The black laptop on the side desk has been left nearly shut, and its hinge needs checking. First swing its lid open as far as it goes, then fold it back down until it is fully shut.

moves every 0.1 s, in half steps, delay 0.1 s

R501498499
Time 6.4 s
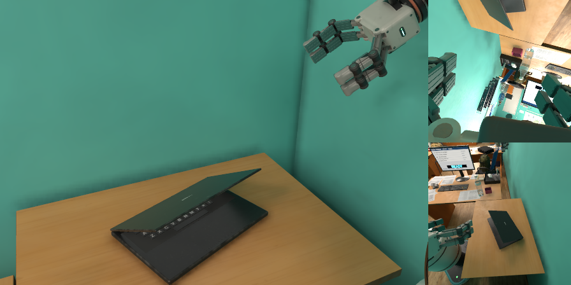C528 R548553418420560493520515403120e573480310

R501504499
R501518499e500518500
R500532497e499536499
R500540497e499544499
R501538499e500542500
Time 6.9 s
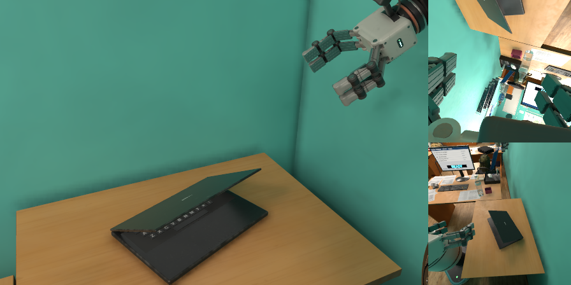C528 R548559418420560493520515403120e573484311

R501528499e500536497
R501512499e500520497
hold
hold
hold
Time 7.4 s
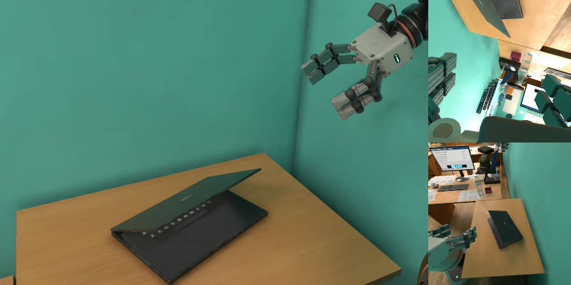C528 R548564418420560493520515403120e573491310

hold
R495520513506498495489
R491544528515496489472
R486564541520494484500
R486576546523494481460
R486584546525492480472
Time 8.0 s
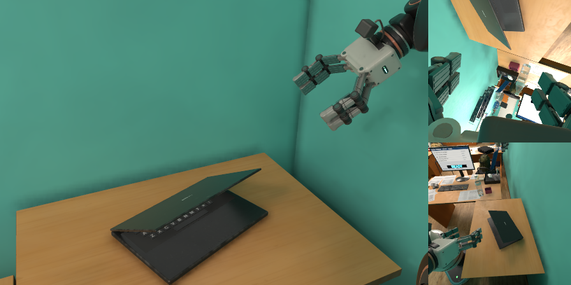C528 R545575425426567497525524406089e576490318

R489588543526492478476
R489588541528492477500
R489588538528494477473
R490588534526494475500
R492588532526492475474
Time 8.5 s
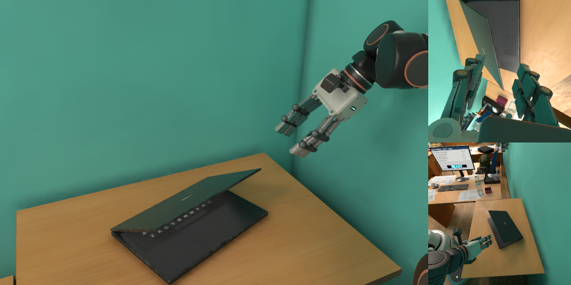C528 R541601437441580510538539416037e576490331

R491586528528492477500
R489580524528492477488
R490574518528492477500
R488568517526492478500
R490554512523494481500
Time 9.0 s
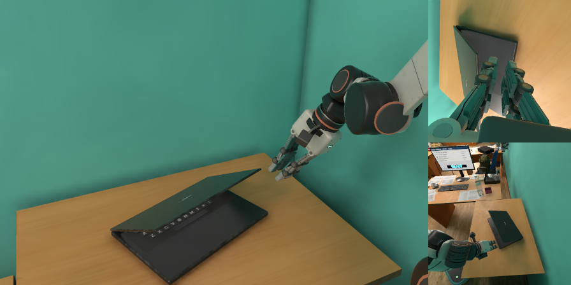C528 R538622444456586526553548430014e574492344

R491536508516496485500
R496516501509498492500
R500502500503498497500
hold
hold
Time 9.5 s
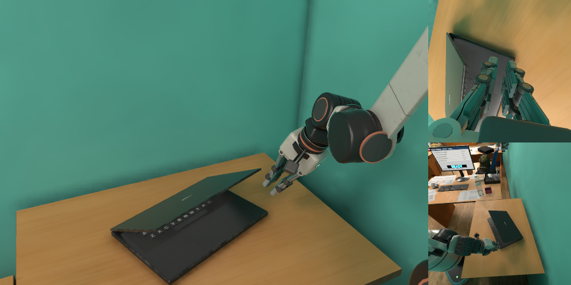C528 R536632446465586536561550439014e571494351

hold
hold
R502496496
hold
R502496496
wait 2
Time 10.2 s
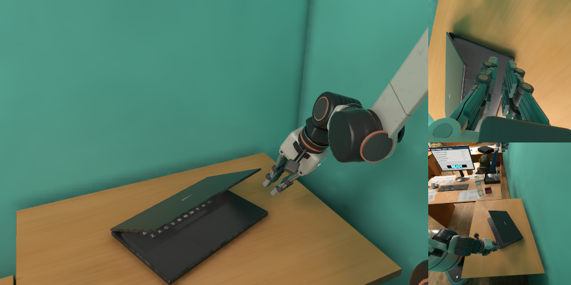C528 R537631446465587535561550439014e572494351

R489510500503500503500
R476524503505500506500
R463536507508500509500
R457544510510500510500
R454546515510500510500
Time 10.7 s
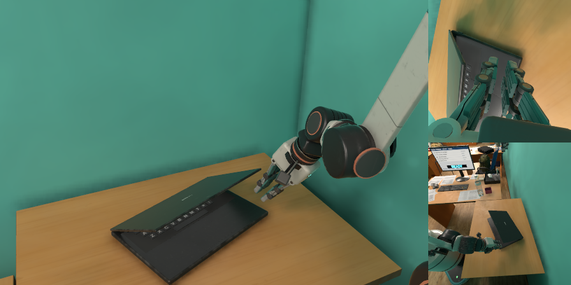C528 R530638447460583540558556441014e569496359

R460544521507500507500
R468532522504500504500
R480520516501500501505
R491512508
R499508501500498500526
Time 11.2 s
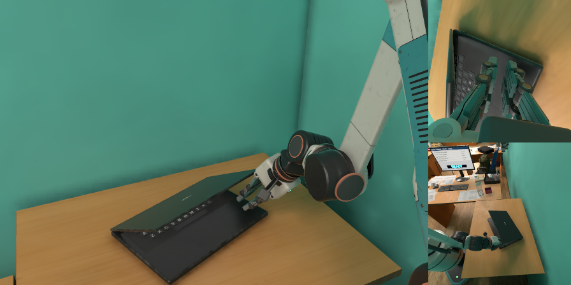C528 R521648453457579544556561444014e562505376

hold
hold
hold
R500500497500500500521
hold
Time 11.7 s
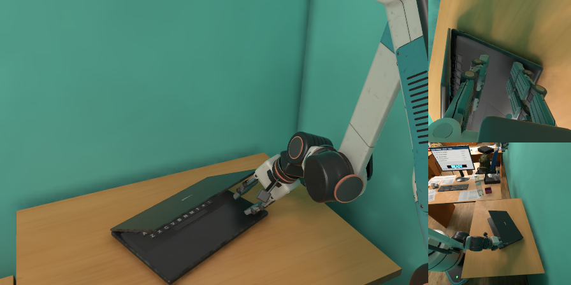C528 R521649453457579543556561444042e562506377

hold
hold
R500494500500500500521
R497490503504500502500
R496486504506500503533
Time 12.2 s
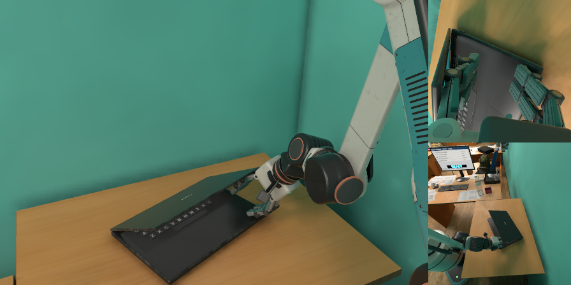C528 R521649453456578544555562445076e562507378

R493482504505500506500
R494482505505500506500
R497486503504500504490
R499490499501502504490
R500492497500502503490
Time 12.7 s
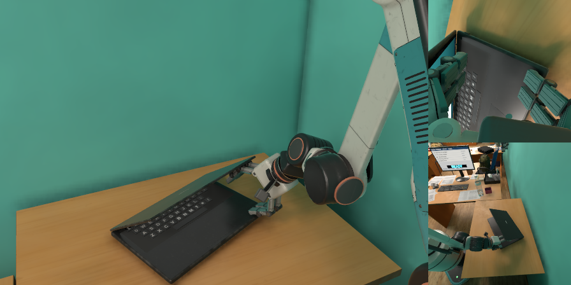C528 R519647455454575547554566448099e562507378

hold
R500494497500500500460
R500494497500500500460
R500494497501498501490
R500496497503498500490
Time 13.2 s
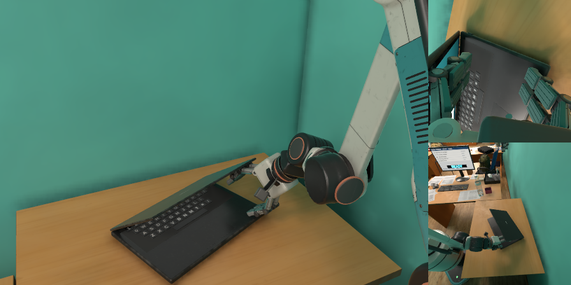C528 R519647455453574547552567447083e562506378

R503498497501500499460
R501498499500500500460
R501498499500500500460
R501498499500500500460
R500496497500500500460
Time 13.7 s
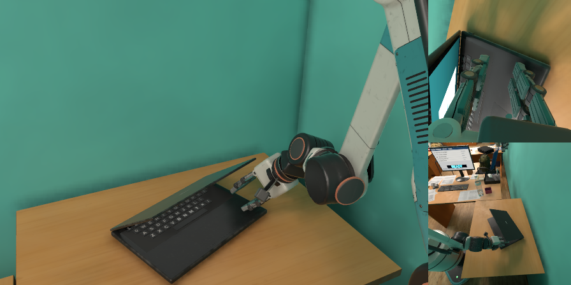C528 R519647455453574547553567448034e562506378

hold
hold
hold
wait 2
R493504510
R482512522500498500500
